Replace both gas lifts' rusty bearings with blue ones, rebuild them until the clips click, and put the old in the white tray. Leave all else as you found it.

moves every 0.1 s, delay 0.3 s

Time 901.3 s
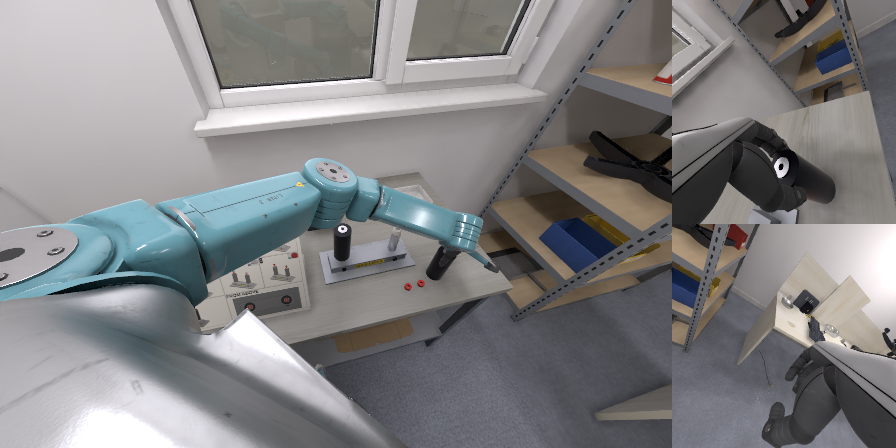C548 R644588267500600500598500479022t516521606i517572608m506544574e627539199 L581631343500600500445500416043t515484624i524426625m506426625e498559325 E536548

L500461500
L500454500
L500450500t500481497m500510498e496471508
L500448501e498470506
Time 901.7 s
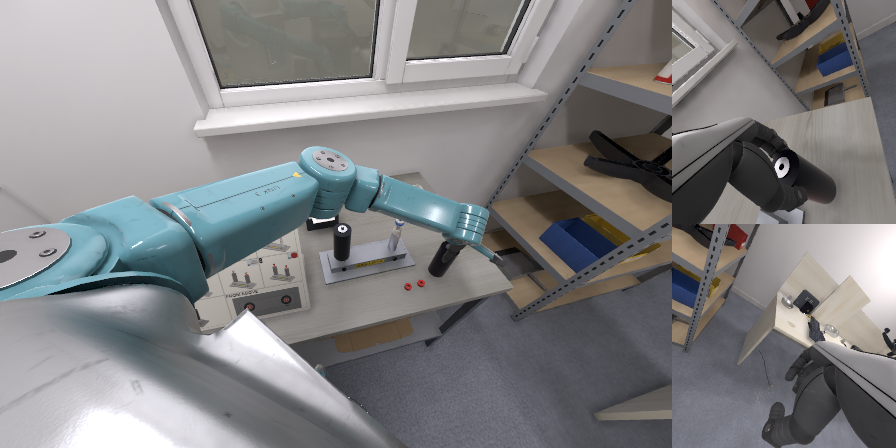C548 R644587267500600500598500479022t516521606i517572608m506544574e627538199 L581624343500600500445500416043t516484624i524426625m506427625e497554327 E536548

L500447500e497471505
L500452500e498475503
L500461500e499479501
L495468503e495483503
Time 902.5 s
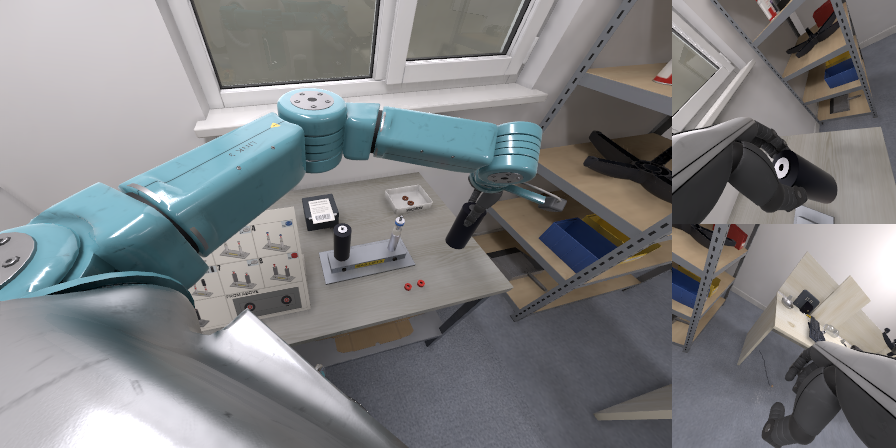C548 R645588267500600500598500479022t516521606i517572608m506544574e627539199 L580588344500600500445500417043t515484624i523426625m506427626e494535332 E536548

L459491523e458496515
L459494522e459496512
L459497522
L465503518
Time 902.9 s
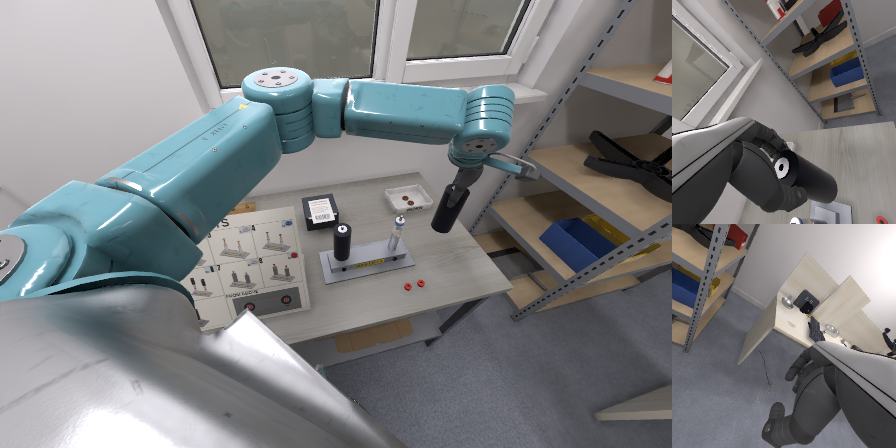C548 R644587267500600500598500479022t516521606i517572608m506544574e627538199 L568580350500600500445500417043t515484624i523426625m506427626e481531338 E536548

L477509513
L488510507
L496506502
hold
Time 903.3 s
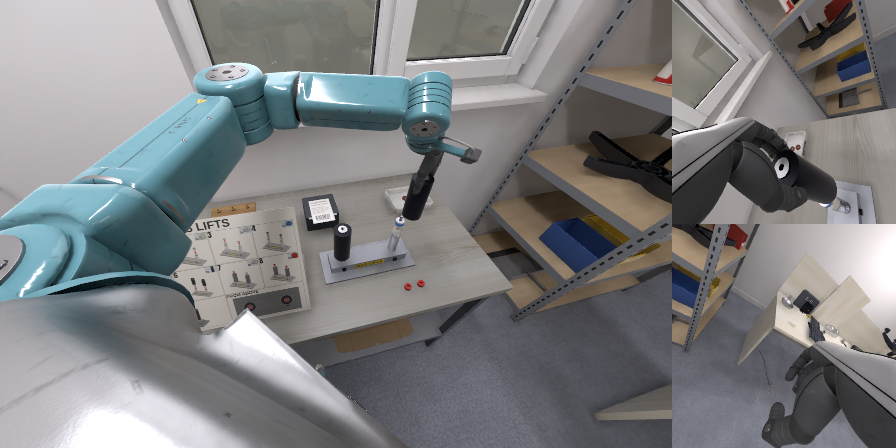C548 R645588267500600500598500479022t516521606i517572608m506544574e627539199 L552579360500600500445500416043t515484624i523426625m506427626e464531342 E536548

hold
hold
L500501501
L500504501
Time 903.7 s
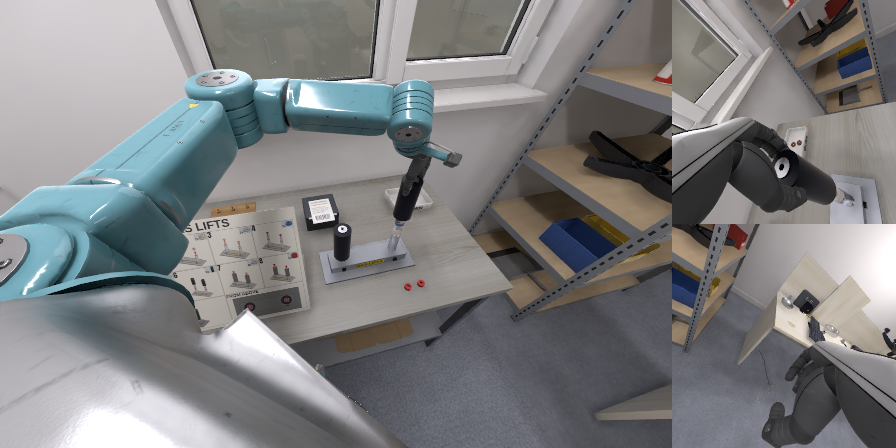C548 R645588267500600500598500479022t516521606i517572608m506544574e627539199 L549582361500600500445500417043t515484624i523426625m506427626e461533343 E536548

L500510501
L500516500t500480497
L500524500
L500530500e501512500
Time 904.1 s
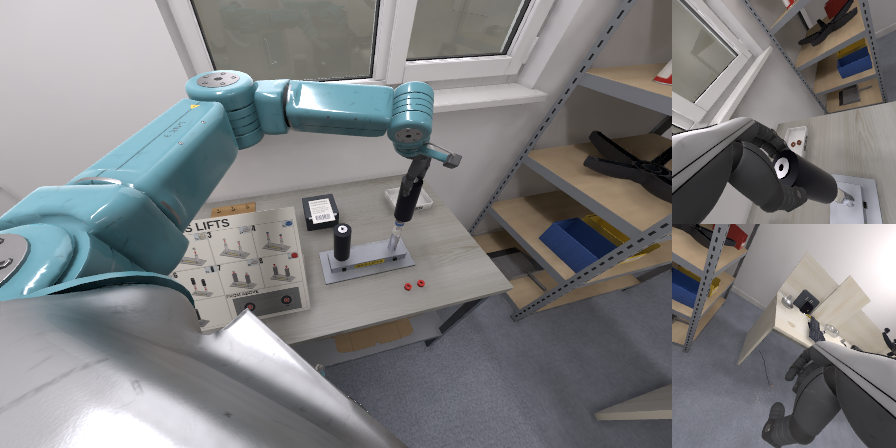C548 R645588267500600500598500479022t516521606i517572608m506544574e627539199 L549583361500600500445500417043t515484624i523426625m506427626e461533343 E536548

L500535499e502514500
L500535499e502517499
L500532500e502516499
L500527500e502512499
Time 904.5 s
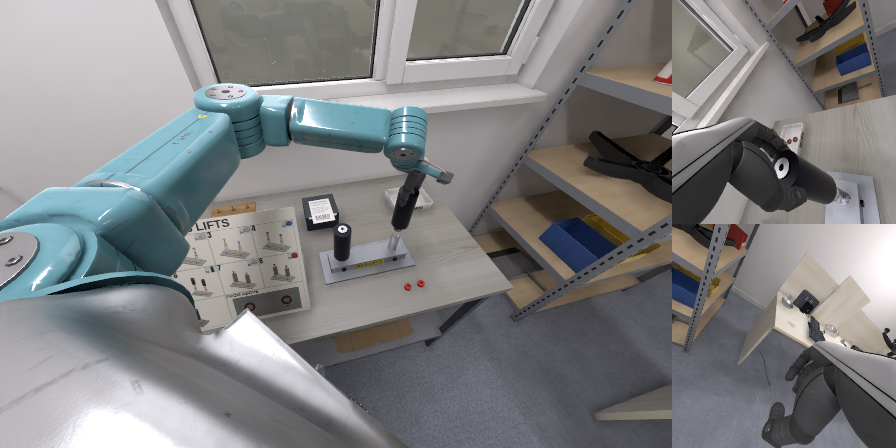C548 R645588267500600500598500479022t516521606i517572608m506544574e627539199 L549593362500600500445500416043t514484625i523426625m506427626e462538343 E536548

L500522499
L500515500
L500512500
L500510500
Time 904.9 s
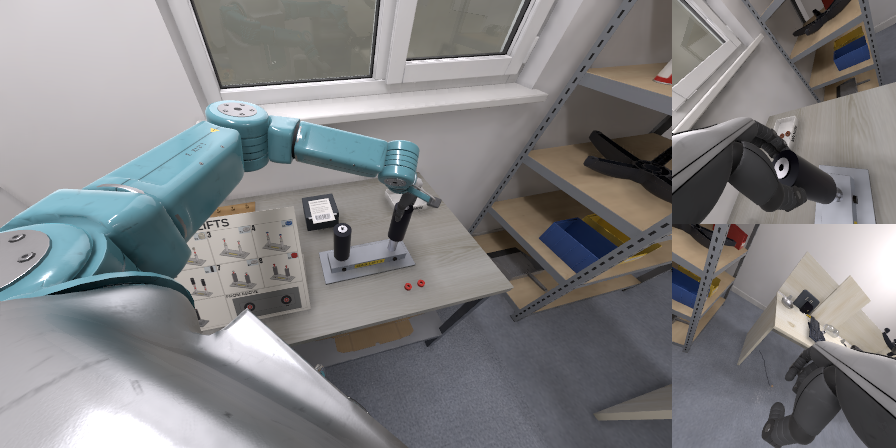C548 R644587267500600500598500479022t516521606i517572608m506544574e627538199 L549606361500600500445500416043t514484625i524426625m506427626e463544342 E536548

L500509500
L499508500
L500507500
L500506500
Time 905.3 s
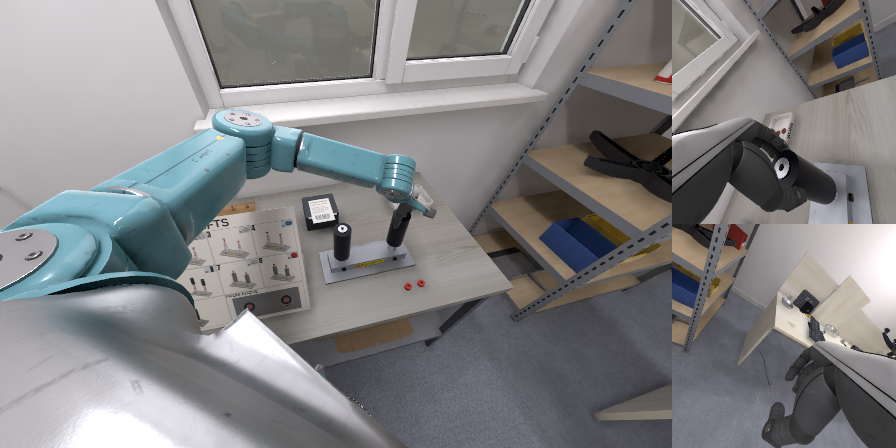C548 R644587267500600500598500479022t516521606i517572608m506544574e627538199 L549612361500600500445500416043t514484625i524426625m506427626e463547342 E536548

hold
hold
hold
L500501500t500490499i500505500m500505499
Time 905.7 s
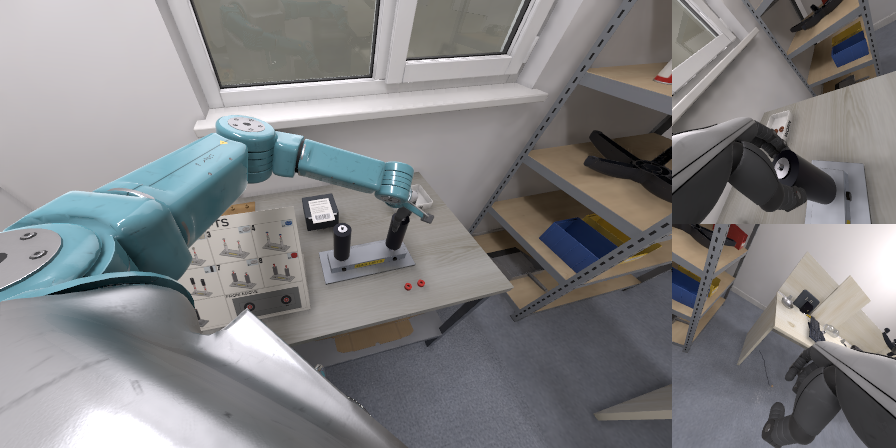C548 R644587267500600500598500479022t516521606i517572608m506544574e627538199 L549616361500600500445500416043t514484625i524426625m506427626e464549342 E536548

Lt501500500i500501500m500501500
Lt500501500i500499500m500499500
Lt500501500i500498500m500498500
L499496499t500501500i500497500m500498500
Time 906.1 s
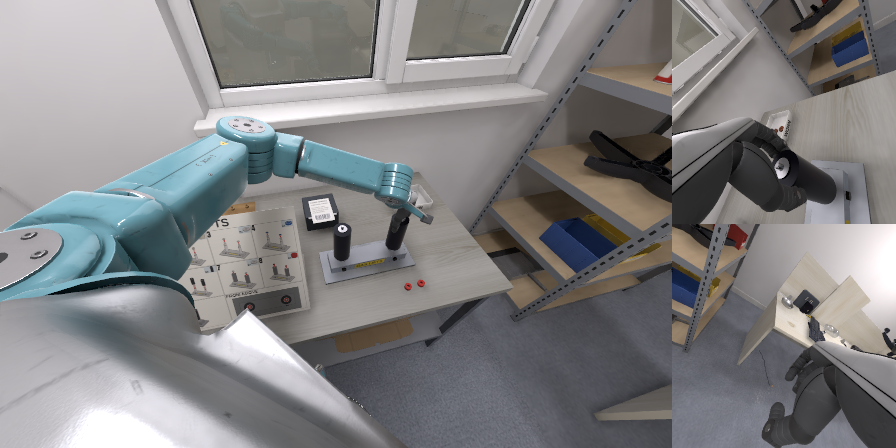C548 R644587267500600500598500479022t516521606i517572608m506544574e627538199 L549616361500600500445500416043t514485625i524426625m506427626e464549342 E536548

L499490499t500502500i500497500m500497500
L500483500t500507500i500492500m500489500
L500480500t501506500i500492500m500490499
L500481500t501503500m500493499
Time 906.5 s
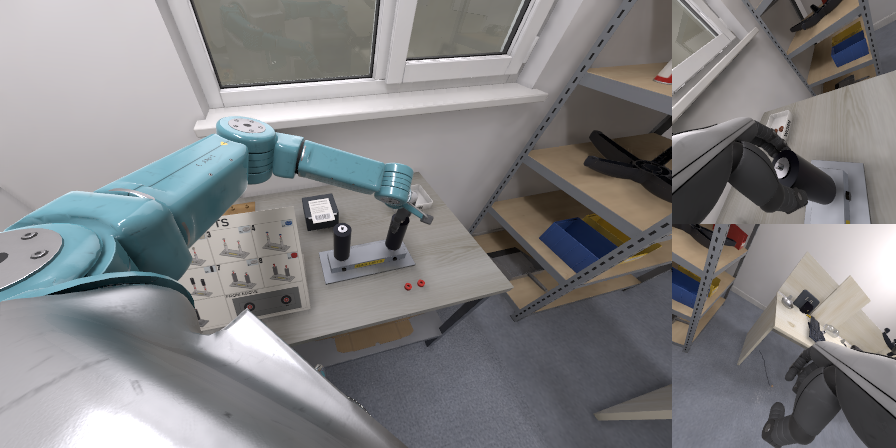C548 R644587267500600500598500479022t516521606i517572608m506544574e627538199 L549616361500600500445500416048t514487625i524424626m506424626e464549342 E536548

L500485500
L500492500m501500500e500493500
Lm500501500e501494500
hold
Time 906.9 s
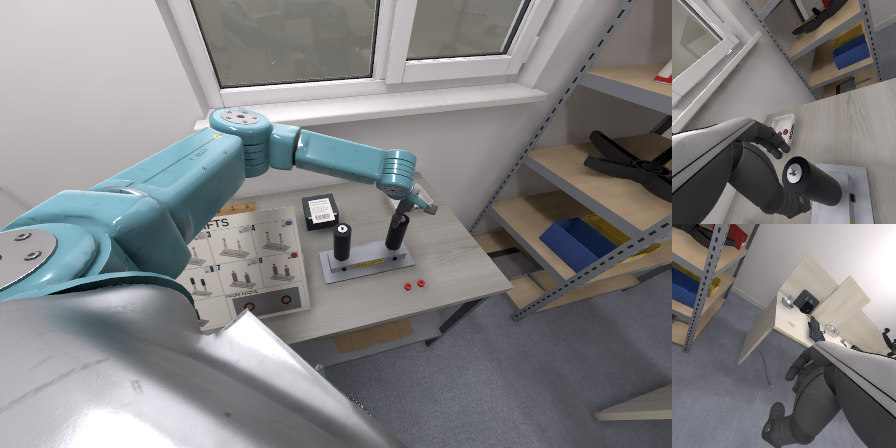C548 R644587267500600500598500479022t516521606i517572608m506544574e627538199 L548608361500600500445500416062t515492625i524415626m506414625e463546342 E536548

hold
hold
Li500499500m500501500
Lt500505500i498494500m499512496
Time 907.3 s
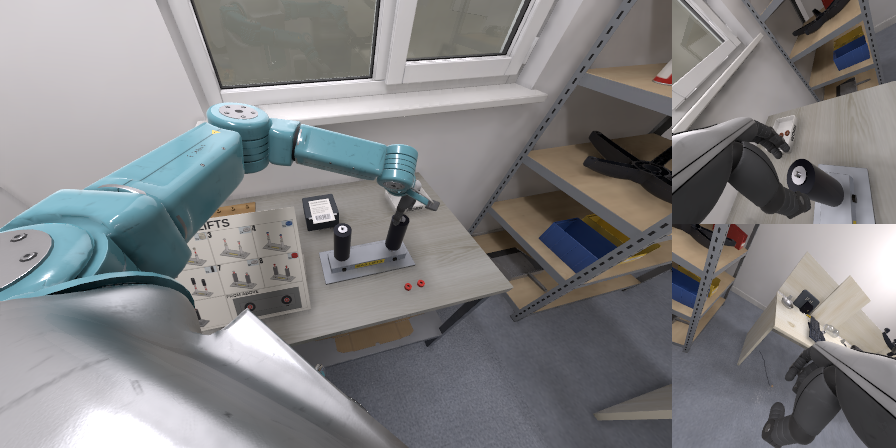C548 R645588267500600500598500479022t516521606i517572608m506544574e627539199 L549607362500600500445500416062t515492625i524415626m506415625e463544343 E536548

Lt500512500i495486500m499530481
Lt500517499i493483499m499536463
Lt500515498i493486498m501527461
Lt500509498i498493498m501512472
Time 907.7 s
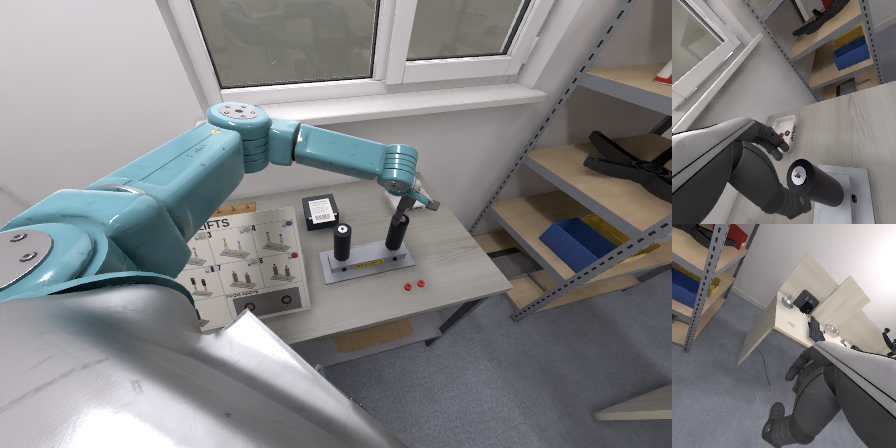C548 R645588267500600500598500479022t516521606i517572608m506544574e627539199 L549607362500600500445500416062t515494625i523411626m506423623e463544343 E536548

Li498498499m501504488
Lm500502493
Lm500500495
hold
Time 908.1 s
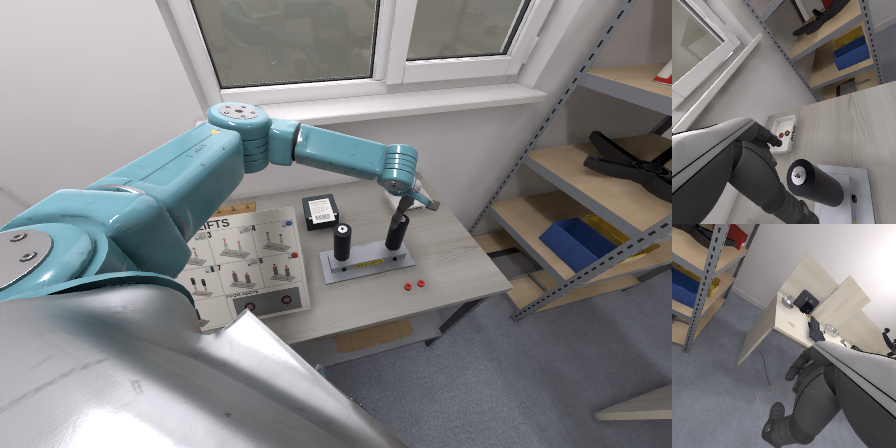C548 R645588267500600500598500479022t516521606i517572608m506544574e627539199 L549607361500600500445500416070t515511623i516396624m506456580e463544343 E536548

hold
hold
L503493489t500490502i500506501
L507488477t500485501i500512501
L511492463500499500500t500484498i500512500
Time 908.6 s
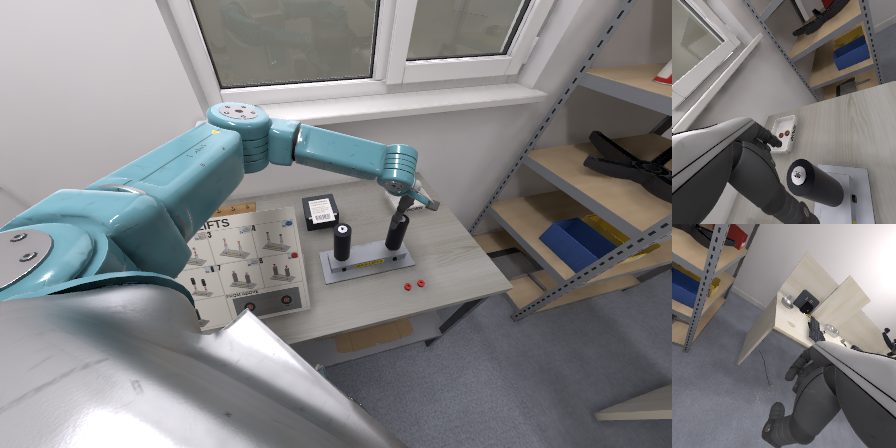C548 R645588267500600500598500479022t516521606i517572608m506544574e627539199 L549607361500600500445500416071t515512623i515396624m506456574e463544342 E536548

L513503455t500488493
L512522457500499500500t500489486i500507490
L509538465500498500500t501490485i501511482e521521493
L506549476t501490489i501510484e518525491
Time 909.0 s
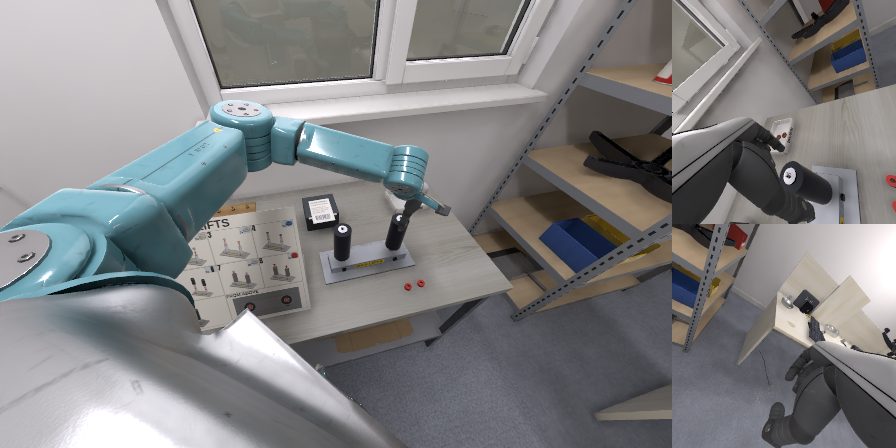C548 R645588267500600500598500479022t516521606i517572608m506544574e627539199 L551604353500600500445500416050t515498624i515409626m506456574e465543342 E536548

L505552484t500495495i501509491e514528490
L503554488500499500500i500503498e511531488
L503556489t500497499i500504499e511532487
L503555490500499499500e511532485
